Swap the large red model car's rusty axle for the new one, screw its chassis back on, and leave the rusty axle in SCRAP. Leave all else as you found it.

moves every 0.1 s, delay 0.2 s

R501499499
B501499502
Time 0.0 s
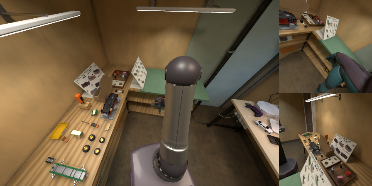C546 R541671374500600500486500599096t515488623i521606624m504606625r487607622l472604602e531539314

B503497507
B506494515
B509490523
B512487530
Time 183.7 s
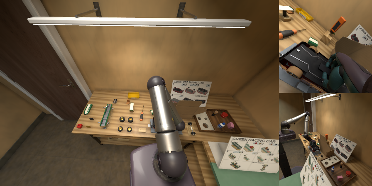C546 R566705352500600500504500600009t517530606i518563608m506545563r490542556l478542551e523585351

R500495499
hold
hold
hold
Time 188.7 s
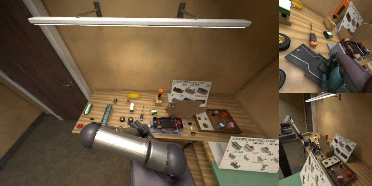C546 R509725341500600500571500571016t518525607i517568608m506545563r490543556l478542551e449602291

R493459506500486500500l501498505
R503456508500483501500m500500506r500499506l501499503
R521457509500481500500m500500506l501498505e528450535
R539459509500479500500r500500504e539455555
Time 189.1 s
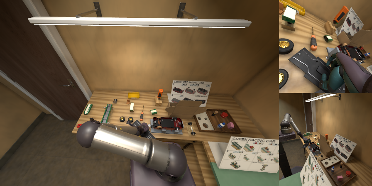C546 R507717342500600500565500576015t518525607i517568608m506544567r490541559l478541553e451593290

R553462507500477500500m500500503r500500502l501499504e547464565
R561466505500476501500m500500502r500500502l500500502e555474573
R564474501500476501500m500500501
R564486495500476501500r500500501
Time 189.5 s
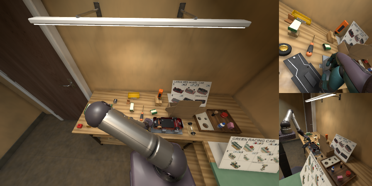C546 R517703345501600500545499589015t518525607i517568608m506544573r490541564l479539558e463577306

R558501489500477501500
R546516487500480501500
R531525488500485501500
R516529492500491501500
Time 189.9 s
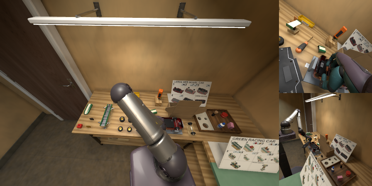C546 R538696344501600500519500598015t518525607i517568608m506544574r490541565l478539559e481578331

R507525495e508539517
R502516498
hold
hold
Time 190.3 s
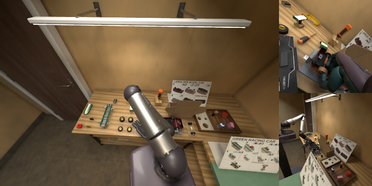C546 R545705341500600500505500600015t518525607i517568608m506544574r490541565l478539559e490596344

hold
Rt500505500i501495500
hold
Ri501495500
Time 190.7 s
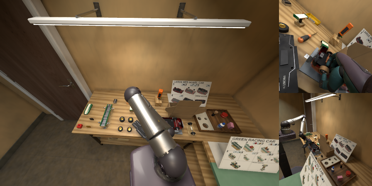C546 R546707341500600500505500600015t518526607i517568608m506544574r490541565l478539559e490598345

Ri500495500
Rt500501500i500495500
Rt500501500i500495500
Rt500503500i501495500
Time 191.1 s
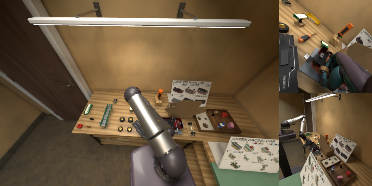C546 R546707341500600500505500600007t518531607i518562608m506544574r490541565l478539559e490598345

Rt500504500i500500499
Rt500504500i500501500
Rt500500499i500499499
Rt500501498i501494498m500500499
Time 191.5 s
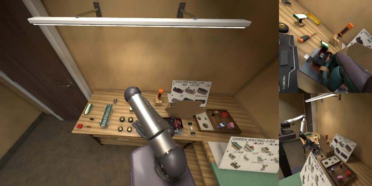C546 R546707341500600500505500600003t518533607i518560608m506544574r490541565l478539559e490598344

Rt500504497i501491496m500500497r500500497l501500497
Rt501506497i502491496
Rm500500497
Rt501507497m500500497r500500497l501501497
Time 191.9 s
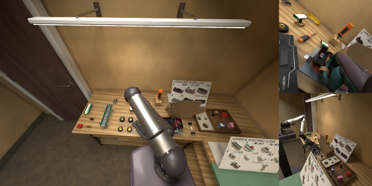C546 R546707341500600500505500600002t518534606i518559608m506544572r490541564l479539558e490598344

Ri501492496m500500497
Rm500500497r500500497
Rm500500497r500501497l500500498
hold
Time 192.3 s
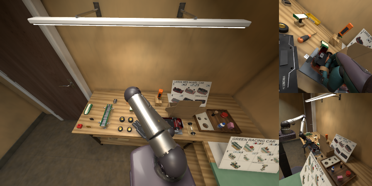C546 R546707341500600500505500600002t518534606i519558608m506544569r490541561l479540555e490598344

R501499499m500500497r500501497l500500498
R501497500
R501493500
R501489500m500501498r500501499l500501499
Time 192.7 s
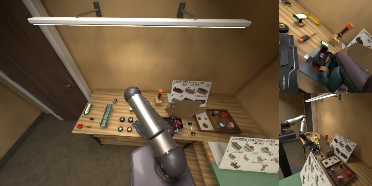C546 R546707341500600500505500600002t518534606i519558608m506544565r490542558l479540552e490598344

R501486499
R501484499
R499482502500498499500
R496477508500494497500
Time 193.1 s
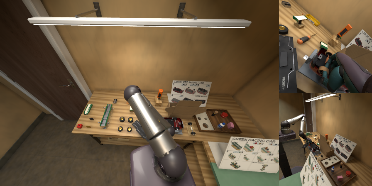C546 R546704342500600500505500600002t518534606i519559608m506545563r490542557l478541551e490595344

R490474520500489494500e481466472
R483475534501485492500e474463465
R476480545501481490500e473469462
R473485552502480489500e475477466
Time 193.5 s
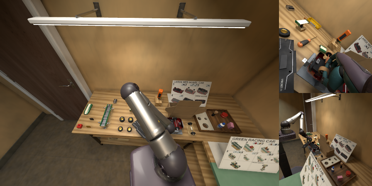C546 R544696346504600500497500600002t518534606i519558608m506545563r490542556l478541551e487586339

R471491555503479489500e478488473
R471496556503479489500e481500481
R471501555504479490500e483509488
R471505555505479490500e484517494
